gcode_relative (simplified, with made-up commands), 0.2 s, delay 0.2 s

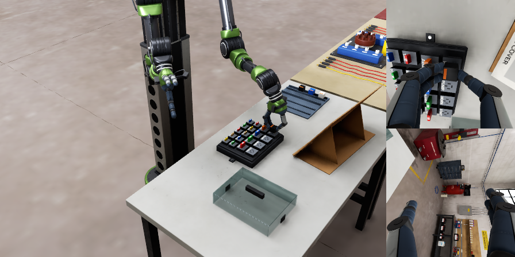R 504 -469 1258, 85 -49 -17, 15 -8 99, 126, tips 0 -75 146, 12 74 147, -12 74 147. L 582 49 911, -5 -1 -100, 99 11 -5, 22, tips 0 19 144, 12 -19 147, -12 -20 146. Base. Camera 1425 -1189 1966, -61 54 -58, 68 73 -4

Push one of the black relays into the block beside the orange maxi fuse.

T2 G91 G1 X-0.9 Y0.2 Z-5.1 A0.0 B0.0 C0.0 S6.7
